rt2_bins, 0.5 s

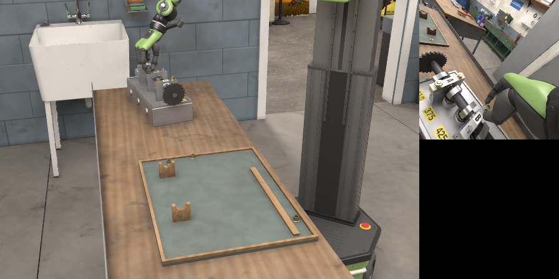R 420 -582 1019, 1 0 -100, 95 -31 1, 7, tips 12 32 124, 19 63 126, 7 44 70, -11 42 62. Base. Camera 1857 468 1562, -79 -44 -43, -48 88 -1

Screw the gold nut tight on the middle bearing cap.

0 128 128 128 128 128 128 255 131 138 128 127 118 127 128 128 128 128 128 128 128 128 128
